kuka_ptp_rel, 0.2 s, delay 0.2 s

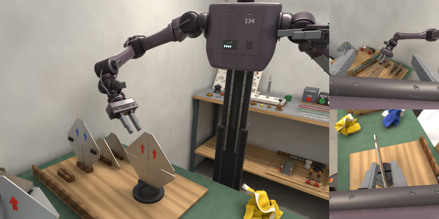R joints 17 67 -29 88 -55 24 -150, 493 -294 269, 30 72 -63, 92 -40 -2, 26. L joints -21 43 56 144 -62 43 -104, 332 172 618, 32 -94 -7, -94 -33 3, 110. Torso joints 940. Base. Camera 1216 130 634, -87 -37 -33, -40 92 2

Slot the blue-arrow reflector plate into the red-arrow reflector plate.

R: PTP_REL {A1 -3.23, A2 0.06, A3 2.66, A4 1.72, A5 3.91, A6 -4.45, A7 7.62}
L: PTP_REL {A1 -0.02, A2 -0.07, A3 0.09, A4 0.10, A5 -0.03, A6 0.03, A7 0.05}
